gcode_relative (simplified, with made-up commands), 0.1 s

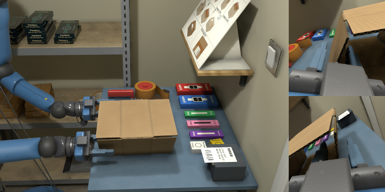R 495 -128 102, 100 0 0, 0 -93 -38, 45. L 493 115 103, 100 3 0, 3 -93 -38, 44. Base. Camera 569 -975 834, 5 85 -53, 100 -5 1

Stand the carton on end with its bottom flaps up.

T1 G91 G1 X-0.1 Y0.6 Z0.3 A0.0 B0.0 C0.0 S4.9
T2 G91 G1 X0.3 Y0.0 Z-0.3 A0.0 B0.0 C0.0 S4.4
